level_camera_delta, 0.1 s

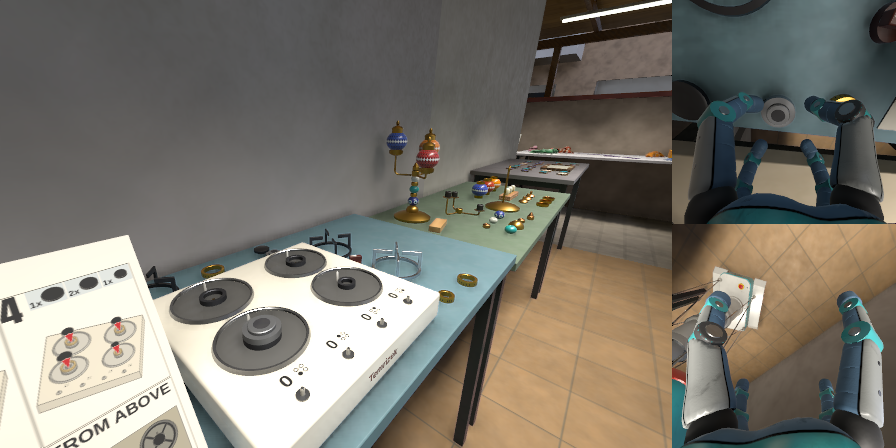R 403 25 66, 0 100 1, 77 1 -64, 126, tips 0 -73 123, 72 0 123, 0 72 123, -72 0 123. L -630 308 145, 0 100 0, 99 0 17, 60, tips 0 37 123, 36 0 123, 0 -36 123, -36 0 123. Base. Head 10 19. Camera 372, 0 32 95, 100 0 0

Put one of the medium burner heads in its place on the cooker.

R500500500 L497504500500500500501t500500500i500500500m500499500r500500500 B500500500
